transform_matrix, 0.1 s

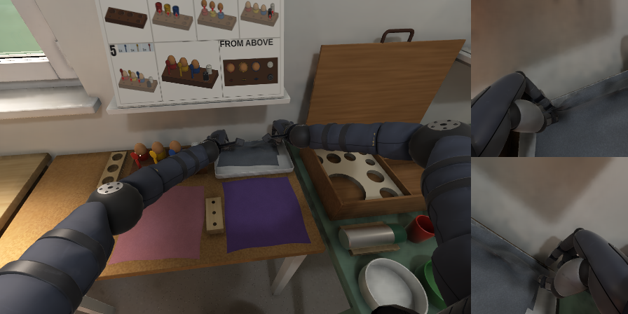R 722 -305 59, 33 0 -94, 94 -6 33, 7, tips 15 31 125, 15 62 125, 6 44 75, -10 40 66, -21 39 60. L 744 -116 32, 28 -36 -89, -94 6 -32, 0, tips 14 -40 125, 16 -53 126, 6 -45 63, -10 -43 56, -22 -42 51. Base. Head -12 46. Camera 129 -17 616, 68 -14 -72, -21 -98 0
right matrix: 0.058 0.943 0.328 0.722 0.998 -0.061 -0.002 -0.305 0.018 0.328 -0.945 0.059; gripper: 0.007; thumb: 0.015 0.031 0.125; index: 0.015 0.062 0.125; middle: 0.006 0.044 0.075; ring: -0.010 0.040 0.066; little: -0.021 0.039 0.060
left matrix: -0.167 -0.944 0.283 0.744 -0.931 0.056 -0.361 -0.116 0.325 -0.324 -0.888 0.032; gripper: 0.000; thumb: 0.014 -0.040 0.125; index: 0.016 -0.053 0.126; middle: 0.006 -0.045 0.063; ring: -0.010 -0.043 0.056; little: -0.022 -0.042 0.051
base: 0.000 0.000 0.000
head: -0.208 0.802

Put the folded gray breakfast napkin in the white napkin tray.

right matrix: 0.057 0.943 0.327 0.717 0.998 -0.060 -0.001 -0.305 0.019 0.327 -0.945 0.067; index: 0.015 0.063 0.125; middle: 0.006 0.043 0.074; little: -0.021 0.039 0.059
left thumb: 0.019 -0.072 0.110; index: 0.023 -0.022 0.109; little: -0.021 -0.042 0.051
